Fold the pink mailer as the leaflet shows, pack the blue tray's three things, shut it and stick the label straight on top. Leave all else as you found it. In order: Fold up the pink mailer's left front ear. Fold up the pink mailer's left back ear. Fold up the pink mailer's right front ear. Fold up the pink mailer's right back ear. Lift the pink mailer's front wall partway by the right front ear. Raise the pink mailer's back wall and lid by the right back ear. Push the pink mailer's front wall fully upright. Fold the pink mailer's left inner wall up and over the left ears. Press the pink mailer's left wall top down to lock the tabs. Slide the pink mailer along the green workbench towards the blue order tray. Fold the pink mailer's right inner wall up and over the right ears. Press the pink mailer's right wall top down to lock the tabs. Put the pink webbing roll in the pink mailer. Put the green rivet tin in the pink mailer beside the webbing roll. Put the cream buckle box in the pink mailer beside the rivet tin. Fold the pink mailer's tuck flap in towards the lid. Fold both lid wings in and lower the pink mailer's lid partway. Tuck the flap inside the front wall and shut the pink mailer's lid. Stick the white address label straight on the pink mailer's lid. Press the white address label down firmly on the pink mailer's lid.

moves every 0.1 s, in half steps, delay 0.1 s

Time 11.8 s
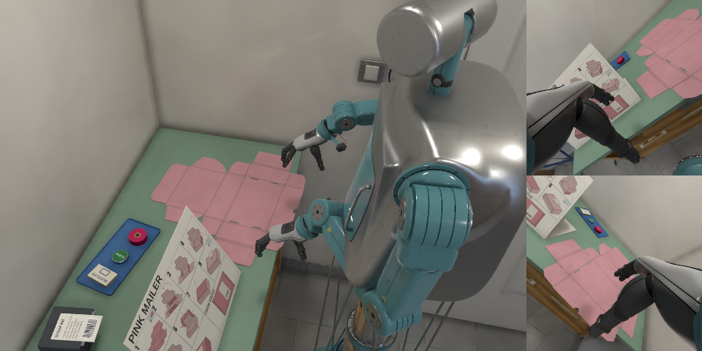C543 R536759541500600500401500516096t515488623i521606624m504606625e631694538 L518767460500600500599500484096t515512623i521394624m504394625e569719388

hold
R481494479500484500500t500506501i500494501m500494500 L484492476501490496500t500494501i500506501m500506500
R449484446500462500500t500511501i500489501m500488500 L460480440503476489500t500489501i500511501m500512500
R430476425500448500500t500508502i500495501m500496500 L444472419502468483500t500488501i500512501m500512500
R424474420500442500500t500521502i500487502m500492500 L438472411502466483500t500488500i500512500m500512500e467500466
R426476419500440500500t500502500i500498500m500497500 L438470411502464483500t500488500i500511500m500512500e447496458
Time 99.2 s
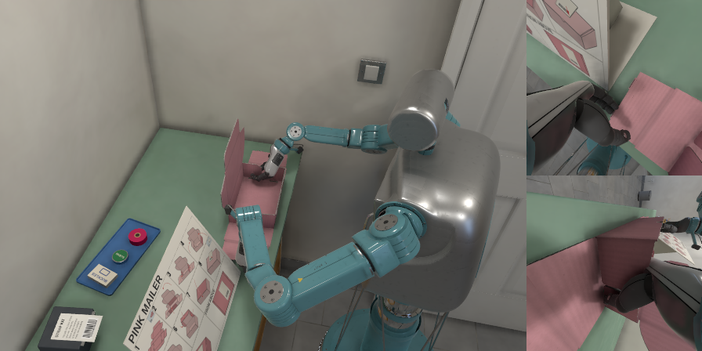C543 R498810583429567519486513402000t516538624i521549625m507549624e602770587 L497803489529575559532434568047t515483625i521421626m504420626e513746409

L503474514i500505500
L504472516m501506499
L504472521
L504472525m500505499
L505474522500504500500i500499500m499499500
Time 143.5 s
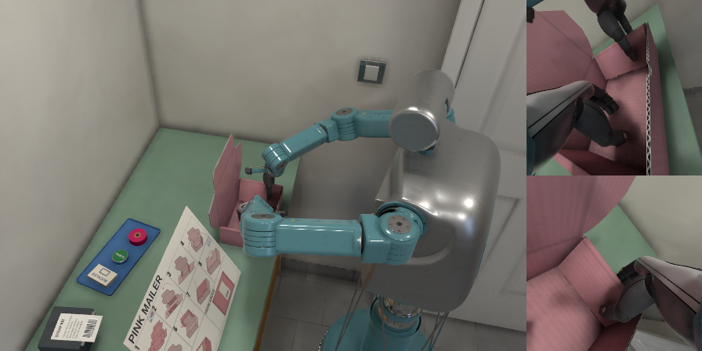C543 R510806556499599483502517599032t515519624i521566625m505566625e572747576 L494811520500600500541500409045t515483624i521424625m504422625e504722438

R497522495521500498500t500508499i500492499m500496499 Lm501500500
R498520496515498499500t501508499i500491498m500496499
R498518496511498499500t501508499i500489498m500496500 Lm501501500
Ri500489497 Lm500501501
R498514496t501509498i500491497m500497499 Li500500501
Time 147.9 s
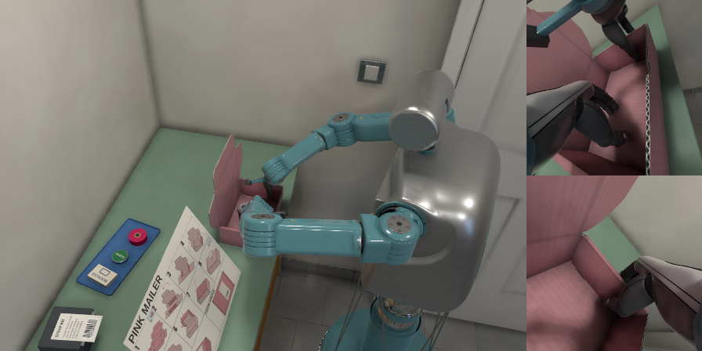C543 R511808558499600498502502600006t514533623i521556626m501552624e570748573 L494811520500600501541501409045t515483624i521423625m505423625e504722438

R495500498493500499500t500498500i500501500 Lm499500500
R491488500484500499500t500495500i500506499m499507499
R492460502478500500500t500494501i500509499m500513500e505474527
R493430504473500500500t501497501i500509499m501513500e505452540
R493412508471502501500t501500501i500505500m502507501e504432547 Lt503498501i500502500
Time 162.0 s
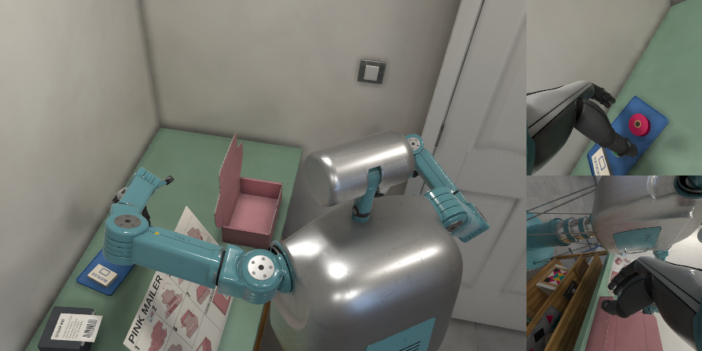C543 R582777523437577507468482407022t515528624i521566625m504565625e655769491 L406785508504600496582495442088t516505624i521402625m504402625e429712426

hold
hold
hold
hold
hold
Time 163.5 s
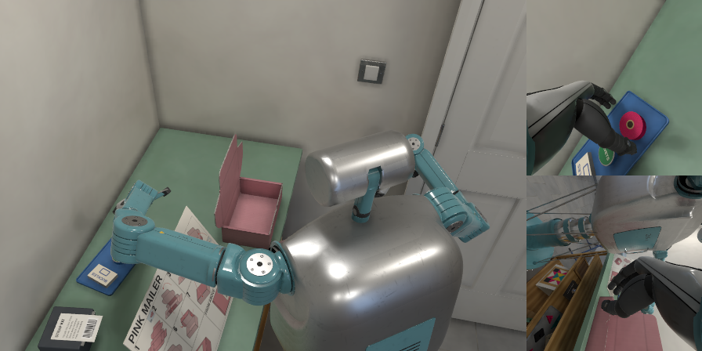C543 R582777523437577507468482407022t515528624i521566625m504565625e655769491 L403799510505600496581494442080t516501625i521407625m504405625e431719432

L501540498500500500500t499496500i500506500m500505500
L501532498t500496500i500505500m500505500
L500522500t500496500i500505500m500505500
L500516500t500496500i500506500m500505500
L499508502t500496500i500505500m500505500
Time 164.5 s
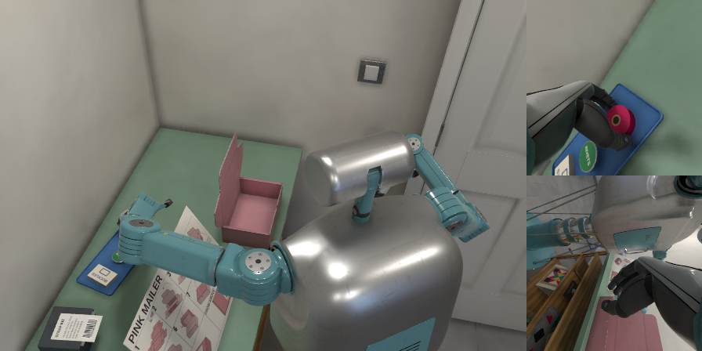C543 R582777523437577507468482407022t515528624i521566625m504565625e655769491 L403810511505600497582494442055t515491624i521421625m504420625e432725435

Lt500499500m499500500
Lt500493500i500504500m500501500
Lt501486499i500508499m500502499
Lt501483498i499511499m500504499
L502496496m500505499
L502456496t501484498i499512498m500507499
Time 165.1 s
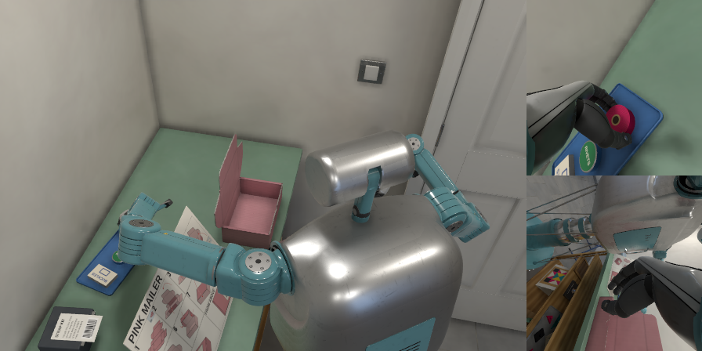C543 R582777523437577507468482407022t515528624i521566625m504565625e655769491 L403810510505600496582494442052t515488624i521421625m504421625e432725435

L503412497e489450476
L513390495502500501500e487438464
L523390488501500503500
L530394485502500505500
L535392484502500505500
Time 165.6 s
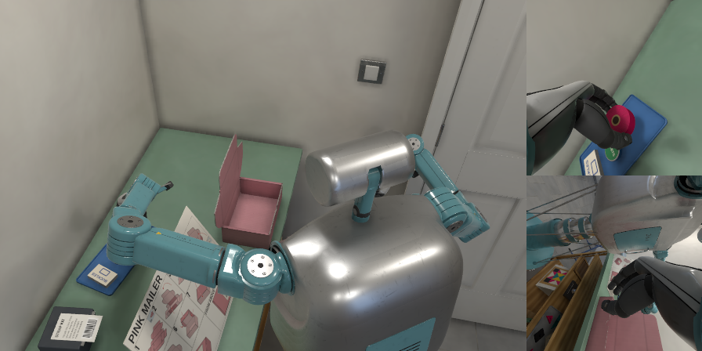C543 R582777523437577507468482407022t515528624i521566625m504565625e655769491 L407783508503600498582497442051t515489624i521422625m504422625e429712425

L536394481503500503500
L536394481505500504500e500462465
L536396481504498506500e502460470
L538394482502498505500
L540396482502500505500
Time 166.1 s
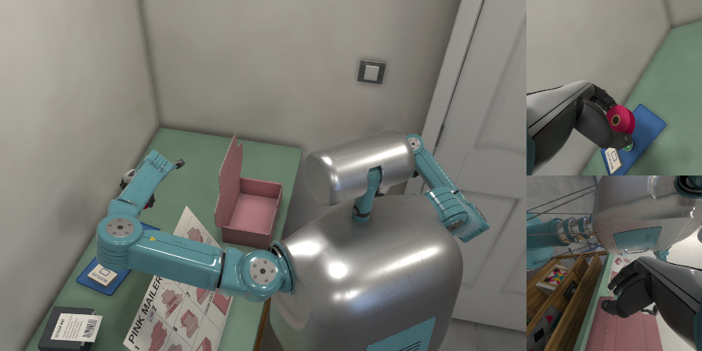C543 R582777522437577507468482407022t515528624i521566625m504565625e655769491 L416758504498600502582503443051t515489624i521422625m504422625e428704417

L546400485502500505500t500483498m501506499
L564420482501500503500
L586442482e511464505
L602468485e514464519
L610488486e515468530
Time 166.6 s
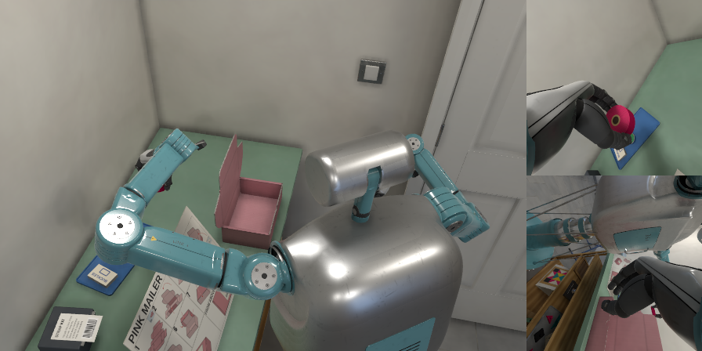C543 R582777523437577507468482407022t515528624i521566625m504565625e655769491 L433737499495600504582507443051t515489624i521422625m504422625e430696414

L612498487e520466539
L612500487
L614498488497500497500
L614498488
L612498487
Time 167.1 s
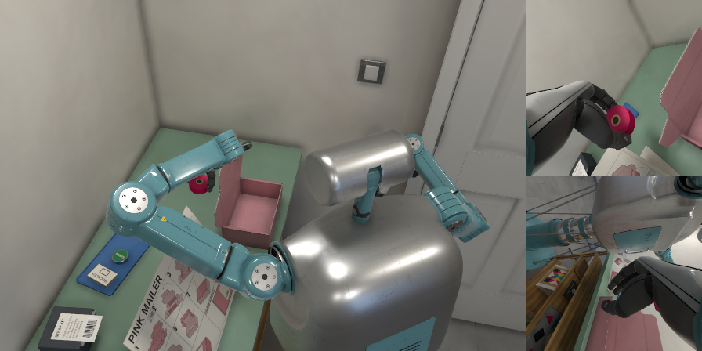C543 R582777523437577507468482407022t515528624i521566625m504565625e655769491 L463736496495600503582506443051t515489624i521422625m504422625e436687425

L611502491499498497500e556458567
L603514509497498497500
L591530532497500497500
L564548560496500494500
L538560579
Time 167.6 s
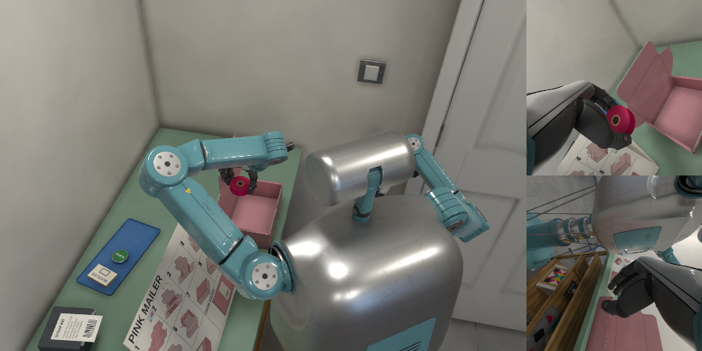C543 R582777523437577507468482407022t515528624i521566625m504565625e655769491 L491742502498600501583502444051t515489624i521422625m504422625e452680449

L524566586498500495500
L523566588498502495500e541540561
L522566590498502495500
L521566589500500496500
L519568588500500496500
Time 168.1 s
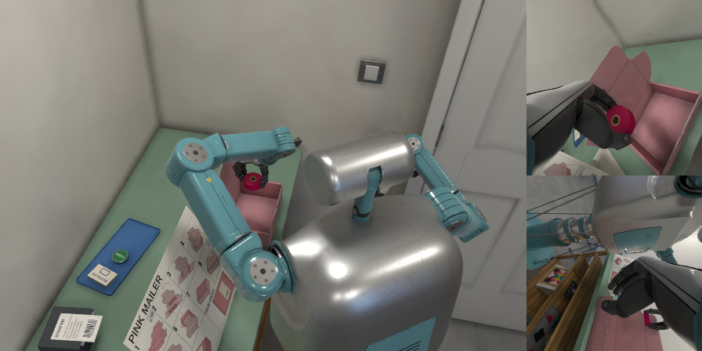C543 R582777523437577507468482407022t515528624i521566625m504565625e655769491 L497757523502600498583497444051t515489624i521422625m504422625e461689463

L519568588
L519570587499500497500
L519572582500500496500
L511584566
L504598545
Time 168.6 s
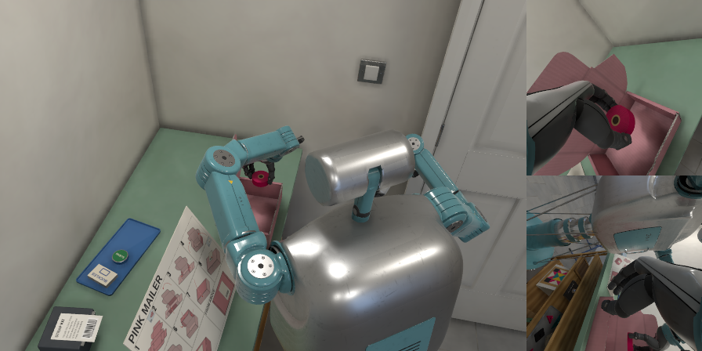C543 R582777523437577507468482407022t515528624i521566625m504565625e655769491 L503776545505600496583493444051t515489624i521422625m504422625e476706476

L498608525e520598509
L493608510e507608499
L490596502500500500500e504596491
L491578501e507576490
L494558499e507556490
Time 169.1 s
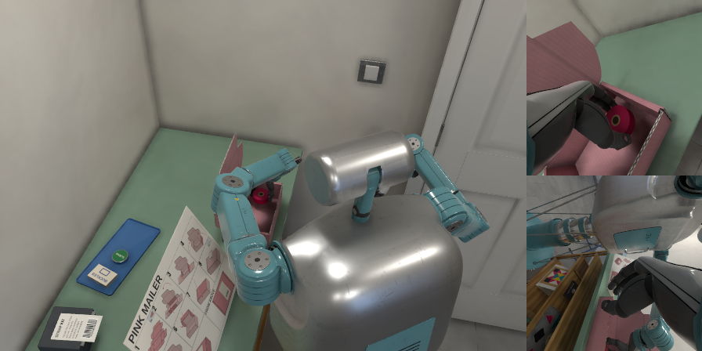C543 R582777523437577507468482407022t515528624i521566625m504565625e655769491 L503803549506600495583492444051t515489624i521422625m504422625e483730478

L497540501e507540490
L497520501e503522493
L498508499
hold
hold
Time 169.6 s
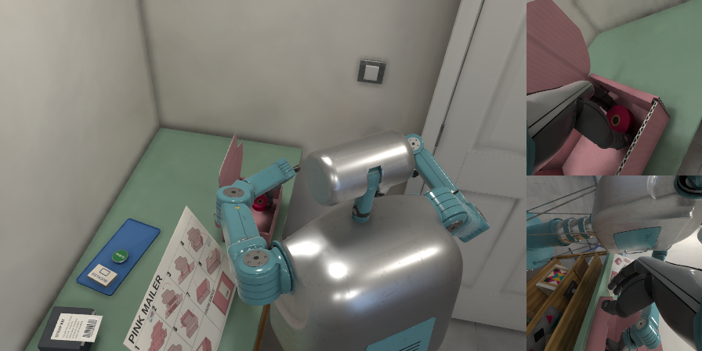C543 R582777523437577507468482407022t515528624i521566625m504565625e655769491 L503810549506600496583493444051t515489624i521422625m504422625e484739477

hold
hold
hold
L498498499
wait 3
Lt501491499i500506499m500503499
Lt499500500i500501500m500501500
Lt500501500i500499500m500499500
Lt500501500i500498500m500498500
Lt500501500i500497500m500497500
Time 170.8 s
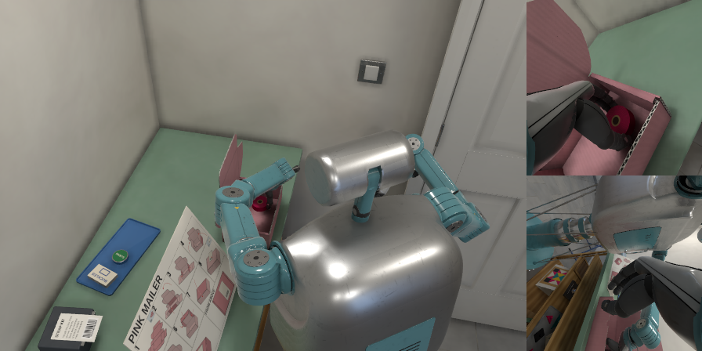C543 R582777523437577507468482407022t515528624i521566625m504565625e655769491 L502810549506600496583493444055t514491624i521421625m504421625e484739476

Lt500502500i500497500m500497500
Lt500507500i500491500m500490500
Lt501509500i500488500m500488500
Lt501506500m500490500
hold
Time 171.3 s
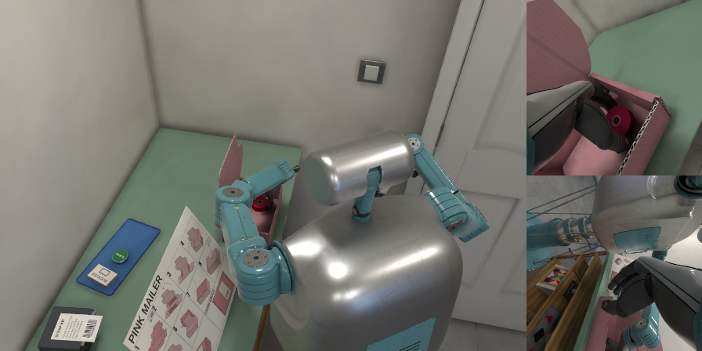C543 R582777523437577507468482407022t515528624i521566625m504565625e655769491 L502810549506600496583493444074t515498624i521410625m504410625e484739476

hold
hold
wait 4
L500486500
L500458500e486492498
L502430501
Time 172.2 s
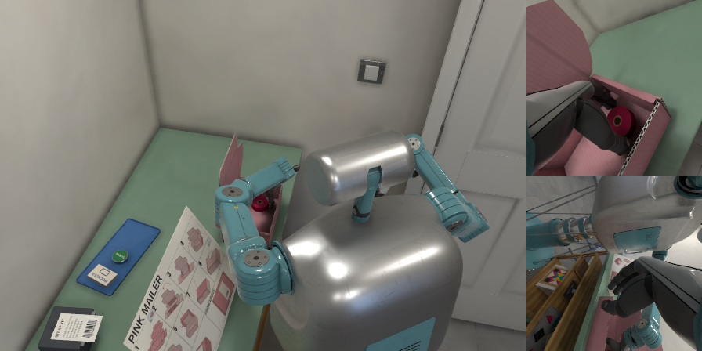C543 R582777523437577507468482407022t515528624i521566625m504565625e655769491 L502808549506600496583493444077t515500624i521407625m504407625e483739476

L503412499
L502398496
L501392492e477442503
L498396475500500500500e465436496
L491406450501498503500e451442488
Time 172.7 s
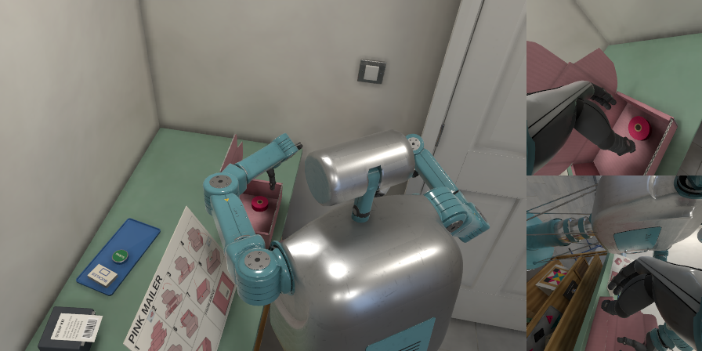C543 R582777523437577507468482407022t515528624i521566625m504565625e655769491 L503782548506600496583493444078t515500624i521407625m504407625e477729477

L484418430
L480428420501498503500e438452471
L476434414502498505500e440428463
L475436411500496504500e451412462
L477434412498496504500e459400454
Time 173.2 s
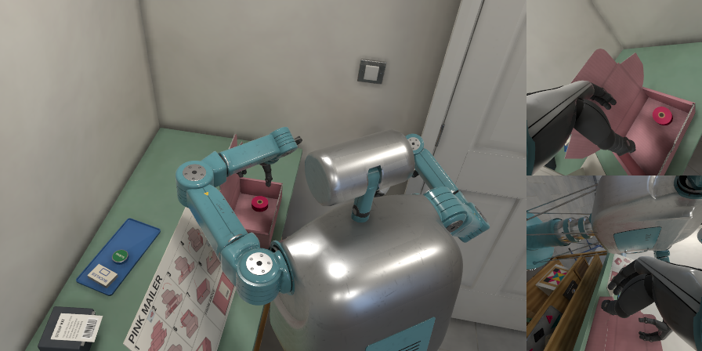C543 R582777523437577507468482407022t515528624i521566625m504565625e655769491 L498761528502600500584498445078t515500624i521407625m504407625e462713470

L477434412498496504500e468398447
L477434412500498504500e472398438
L477436412500498504500e482400431
L469438415501496503500e473436432
L456442420499494502500
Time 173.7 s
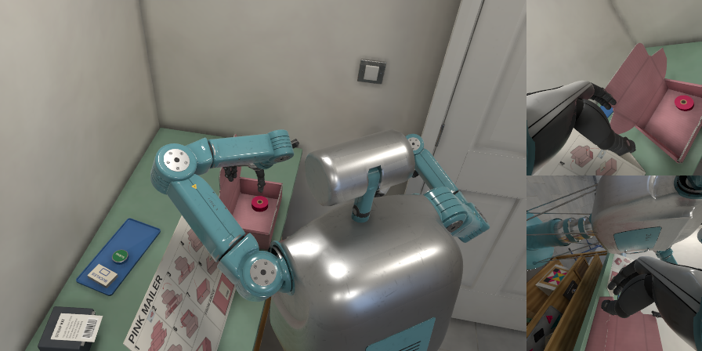C543 R582777523437577507468482407022t515528624i521566625m504565625e654769491 L492743505498600502585503447078t515500624i521407625m504407625e453687455

L433456439499494502500
L411476464498496504500
L395492486499496502500
L389502496499494502500
L387504500e457532427
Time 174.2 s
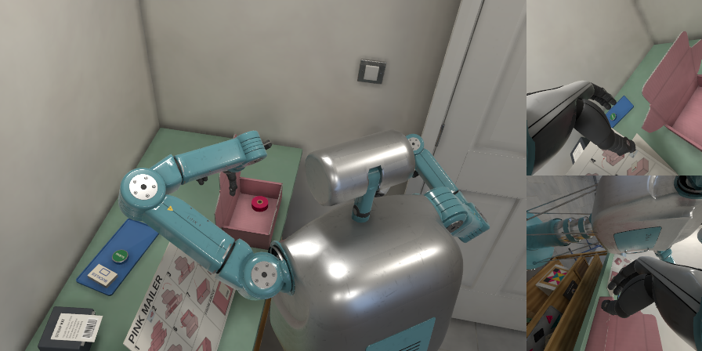C543 R582777523437577507468482407022t515528624i521566625m504565625e654769491 L467736493496600502587504452078t515500624i521407625m504407625e437688430

L387502500501496503500
L389500500501494503500
L390502498501494503500
L390506498501496503500
L390510498501496503500e487526455
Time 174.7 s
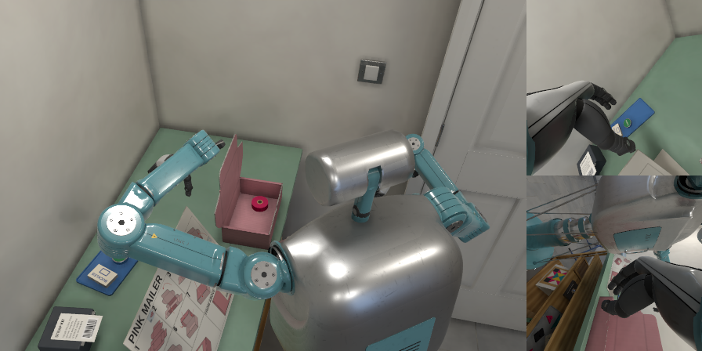C543 R582777523437577507468482407022t515528624i521566625m504565625e654769491 L440736492495600502589505455078t515500624i521407625m504407625e431695417

L394524498502496501500e491522461
L407548499501496498500e490532472
L423576497497496497500e491536481
L436590497498496495500
L444596498498498495500
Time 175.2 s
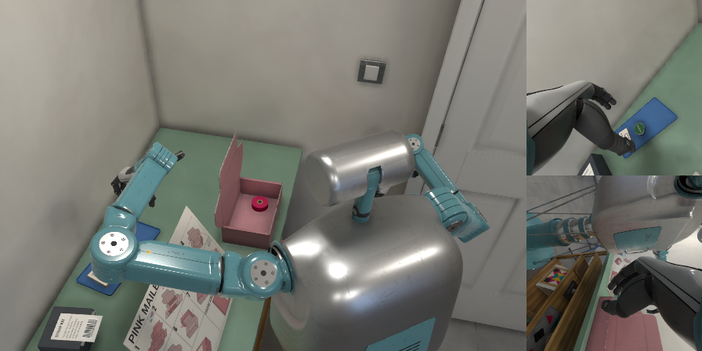C543 R582777523437577507468482407022t515528624i521566625m504565625e654769491 L415749491497600501591503458078t515500624i521407625m504407625e428703408

L447600497498498495500
L447600497499498493500
L447598497499498493500
L447598497499498493500e498522519
L447600497498498495500e501518524
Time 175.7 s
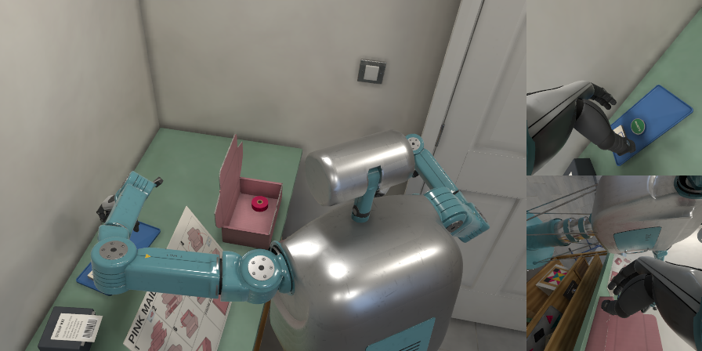C543 R582777523437577507468482407022t515528624i521566625m504565625e654769491 L401775490503600498591496460078t515500624i521407625m504407625e426712408

L459576500500498496500
L480536500
L497508501
L502500501500500500500
L502500501
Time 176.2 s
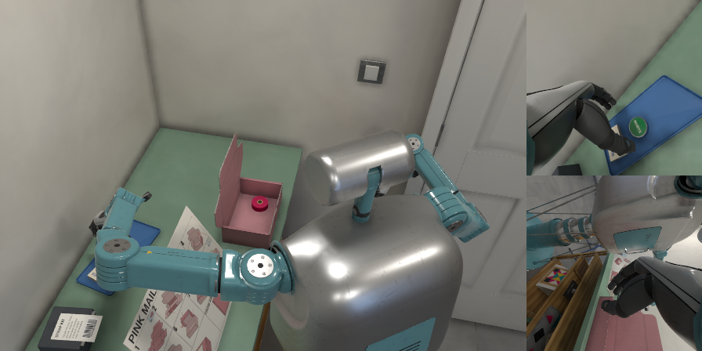C543 R582777523437577507468482407022t515528624i521566625m504565625e654769491 L394788489506600498592493461078t515500624i521407625m504407625e426715412

hold
hold
L501534503t500496500i500504500m500503500
L500568504t500494500i500506500m500505500
L499580502t500494500i500506500
L500574500t500494500i500506500m500505500
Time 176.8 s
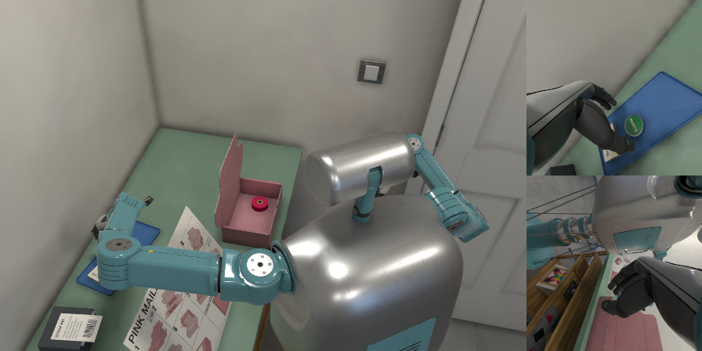C543 R582777523437577507468482407022t515528624i521566625m504565625e654769491 L394797490507600497592493461069t515496624i521412625m504410625e427719416

L500560500t500495500i500506500m500505500
L502544501t500495500i500506500m500505500
L500528500t500495500i500505500m500505500
L500516500t500496500i500505500m500505500
L500508500t500496500i500505500m500505500
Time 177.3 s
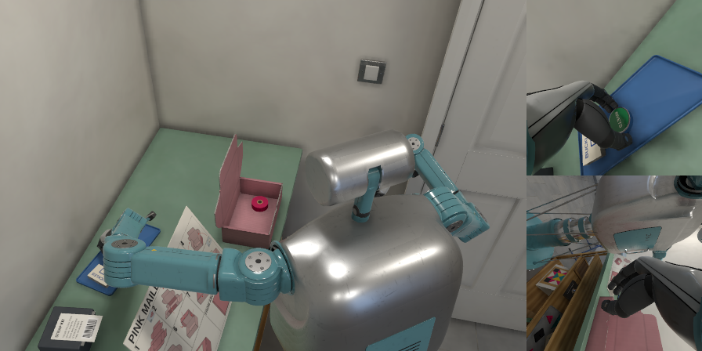C543 R582777523437577507468482407022t515528624i521566625m504565625e654769491 L394810490506600497592493461054t516488624i521420625m504418625e427724419

Lt500496500i500505500m500505500
Lt500496500i500505500m500505500
Lt500496500i500501500m500505500
Lt500501500i500499500m500505500
Lm500505500
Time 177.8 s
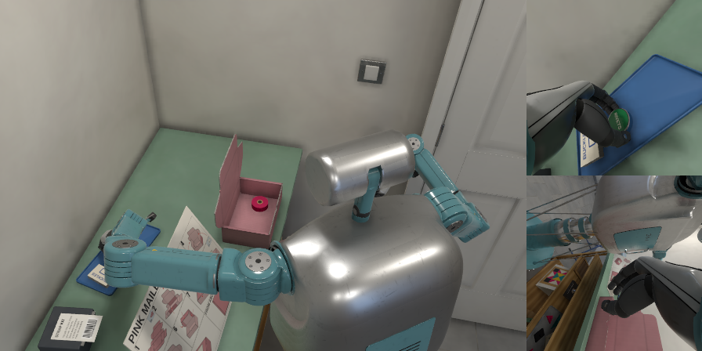C543 R582777523437577507468482407022t515528624i521566625m504565625e654769491 L394810490506600498592493461045t515484624i521424625m504424625e428724419

Lt500497500i500502500m500501500
Lt500489499i500505499m500501499
Lt501483498i500509499m500502499
Lt501483498i500510499m500504499
L500494500t501484497i500511498m500506498
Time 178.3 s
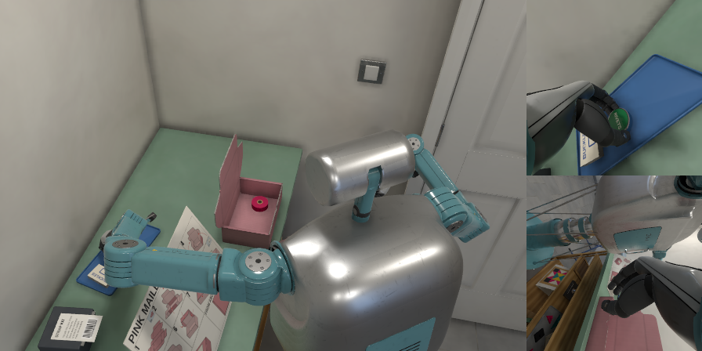C543 R582777523437577507468482407022t515528624i521566625m504565625e654769491 L394810490506600498592493461043t515483624i521425625m504425625e428724419

L501458498m500506499e496478489
L504414500e494460473
L517394501501500503500e494458463
L528394501e496466463
L536398502500502504500e498468469
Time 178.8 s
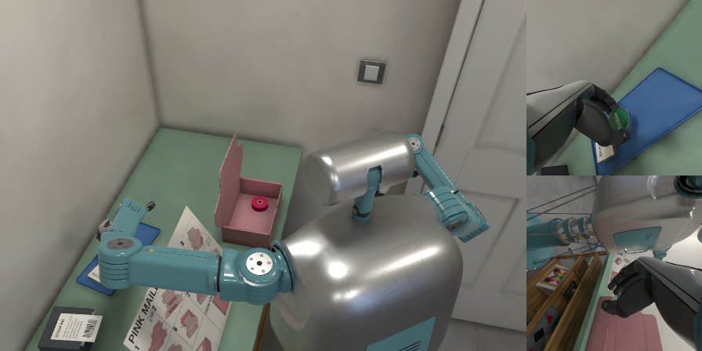C543 R582777522437577507468482407022t515528624i521566625m504565625e654769491 L396793490505600498592495461042t515483624i522426625m504426625e426716412

L544400504502502505500e499470476
L549400503502502505500e501472483
L549402503502502505500e501474487
L549402503502502505500e504474491
L549402502502502505500e503474497
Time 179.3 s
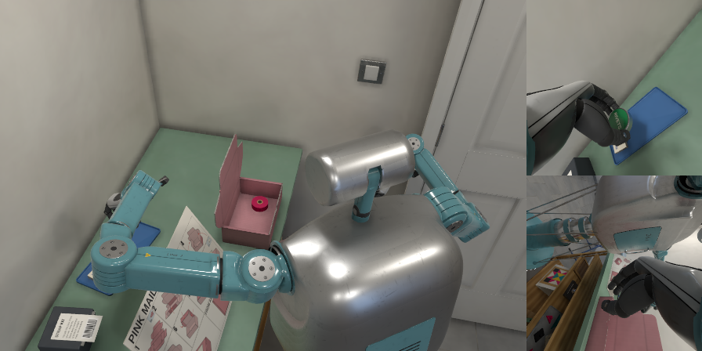C543 R582777523437577507468482407022t515528624i521566625m504565625e654769491 L407768491500600501591500459042t515483624i522426625m504426625e427710407

L549400503502502505500e506466502
L550402504502502505500e507464509
L561412504500502504500
L575428504500502504500
L591452502499504502500
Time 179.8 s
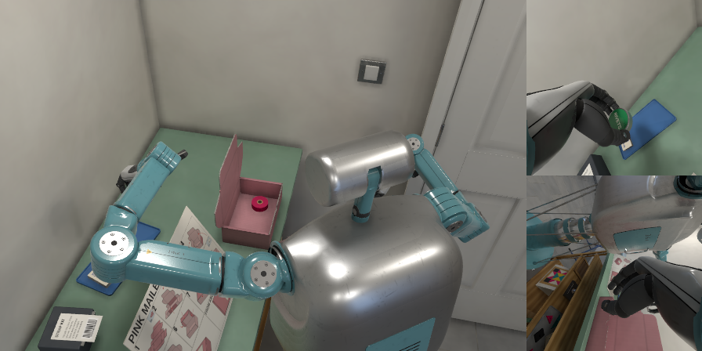C543 R582777523437577507468482407022t515528624i521566625m504565625e654769491 L421743492495600503590506458042t515483624i522426625m504426625e428702408

L602476500498504499500
L606492502499504497500e514470543
L608498503499504497500e518468549
L608498501499506497500e525464554
L610500502
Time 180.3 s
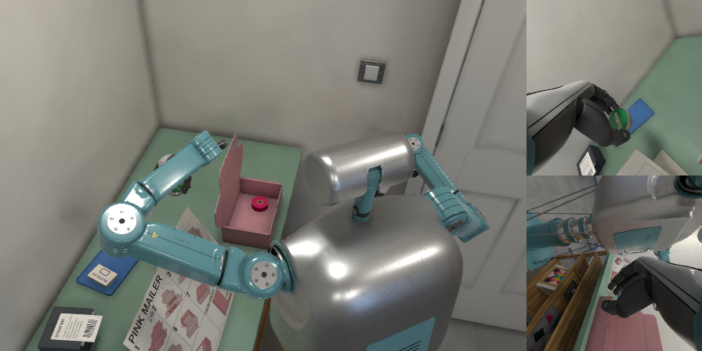C543 R582777523437577507468482407022t515528624i521566625m504565625e654769491 L447736493494600503589506454042t515483624i522426625m504426625e431694419

L610498502499504497500
L608498501497506497500e551448563
L608500503e559440560
L605506508499504497500e570442560
L588528529497504497500e565468567
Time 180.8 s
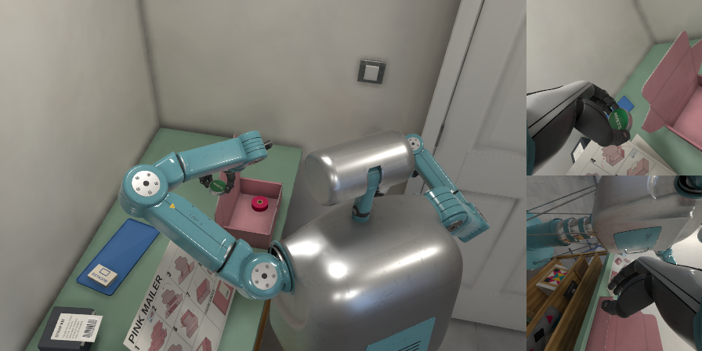C543 R582777522437577507468482407022t515528624i521566625m504565625e654769491 L479736493496600502587505450042t515483624i522426625m504426625e447679439

L568550549496504494500e554502573
L544566565e541526572
L526574572498500495500
L521578574498500495500
L519578573498502495500
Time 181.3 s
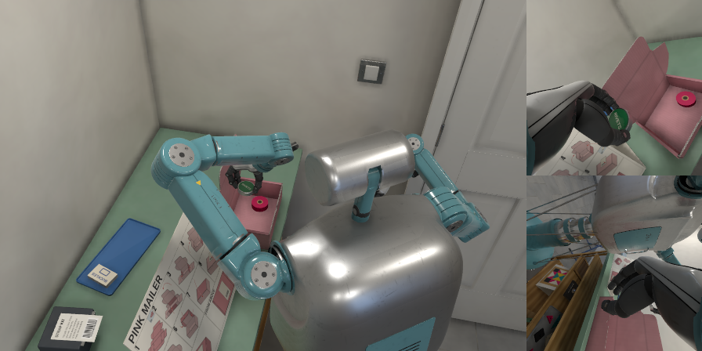C543 R582777523437577507468482407022t515528624i521566625m504565625e654769491 L493749507499600499586500449042t515483624i522426625m504426625e456682455

L518578575498502495500
L518578575501500494500
L517580572501500494500
L514586565500500496500
L507594549
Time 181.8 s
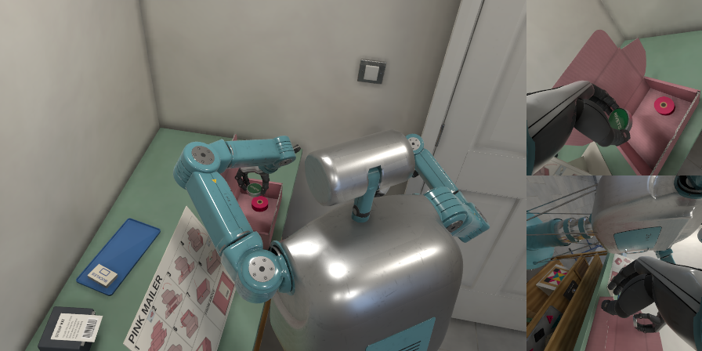C543 R582777523437577507468482407022t515528624i521566625m504565625e654769491 L499770526504600497586495449042t515483624i522426625m504426625e465698469

L502602531501502498500
L496608515
L493606506
L493590501e507570505
L494570499e506558502
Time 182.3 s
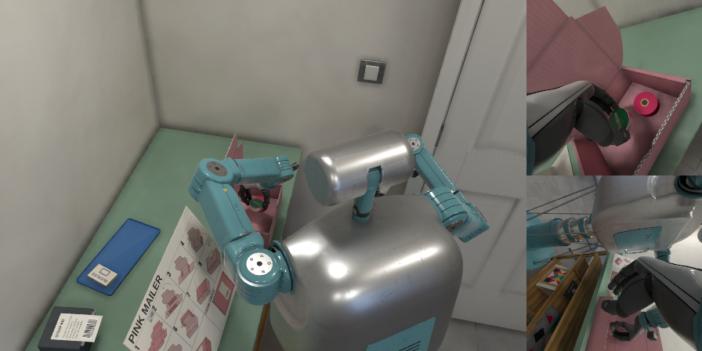C543 R582777523437577507468482407022t515528624i521566625m504565625e654769491 L500797534506600496585493448042t515483624i522426625m504426625e471717475

L496552498
L498536499
L498520499
L500506500
hold
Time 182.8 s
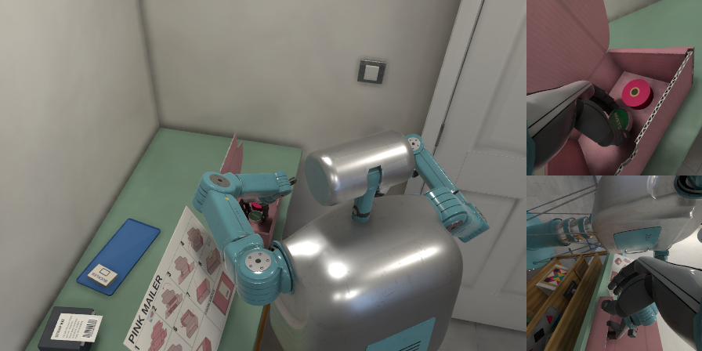C543 R582777523437577507468482407022t515528624i521566625m504565625e654769491 L499810533506600496585493448042t515483624i522426625m504426625e472727475

hold
hold
L500500500t501488498i499508499m501504499
Lt500496500i500503500m500502500
Lt500501500i500499500m500499500
Lt500501500i500499500m500499500
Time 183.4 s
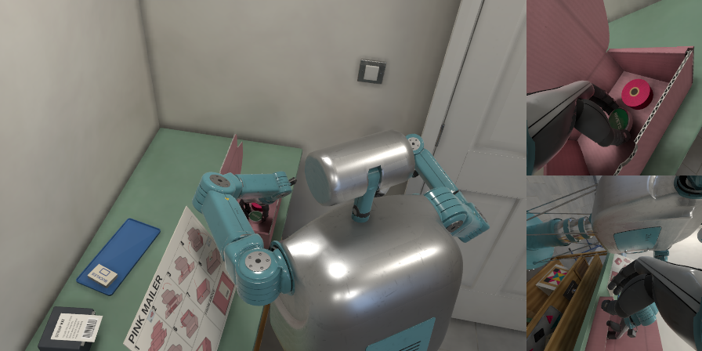C543 R582777523437577507468482407022t515528624i521566625m504565625e654769491 L499810534506600497585493448043t515484624i522425625m504425626e472727475

Lt500501500i500498500m500498500
Lt500502500i500498500m500497500
Lt500505500i500494500m500493500
Lt500510500i500489500m500489500
Lt500514500i500485500m500485500
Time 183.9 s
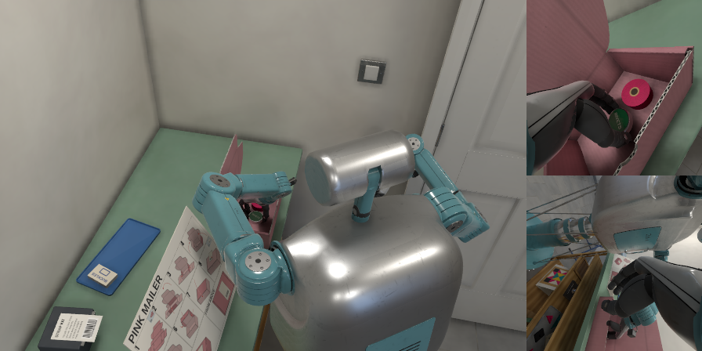C543 R582777523437577507468482407022t515528624i521566625m504565625e654769491 L499810534506600497585493448053t515488624i522420625m504419626e472727475

Lt500516500i500483500m500483500
Lt500517499i499486500m500483500
hold
Li500495499m500494499
Li500497499
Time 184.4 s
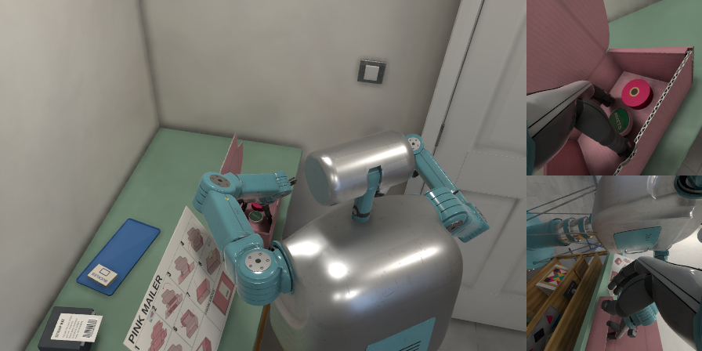C543 R582777523437577507468482407022t515528624i521566625m504565625e654769491 L499810534506600497585493448096t515510624i521398625m504397626e472727475

Lm500498499
Lm500499500
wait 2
L500496500
L500472500
L500444500
L500420500
